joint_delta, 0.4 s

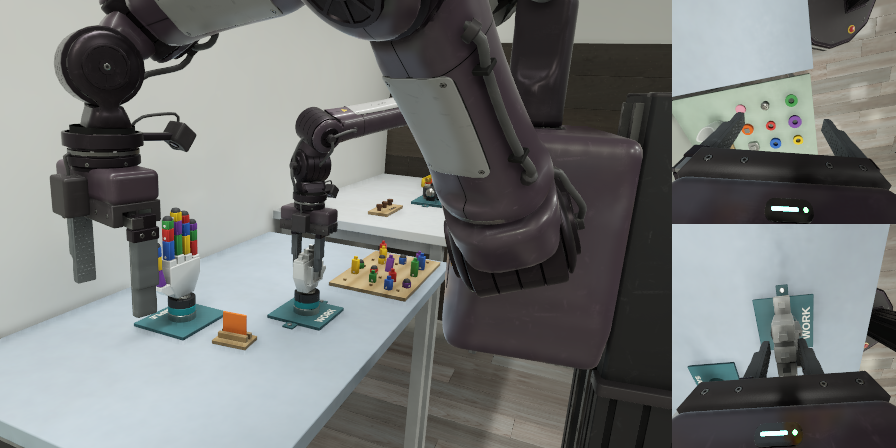R joints 129 55 -129 113 -76 17 61, 444 -279 114, 0 0 -100, -99 15 0, 38. L joints 160 43 -147 105 -81 43 -163, 445 310 270, 0 0 -100, -91 41 0, 110. Torso joints 625. Base. Camera 99 725 466, 27 -93 -24, -96 -29 5

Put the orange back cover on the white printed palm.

R501501501502499502501499 L503502500503499499501500 B500500500
